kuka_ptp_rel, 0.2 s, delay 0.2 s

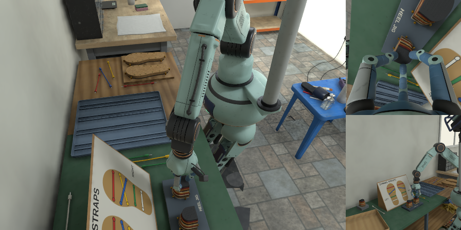R joints -49 40 101 -6 36 57, 327 394 95, 0 0 -100, 100 -5 0, 29, tips 0 -22 145, 20 11 146, -20 11 145. Torso joints 311. Base. Camera 460 800 797, -18 -70 -69, -97 24 0

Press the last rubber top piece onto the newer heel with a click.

PTP_REL {A1 0.01, A2 -0.13, A3 0.08, A4 0.02, A5 0.03, A6 -0.03}
GRIP(13.8)
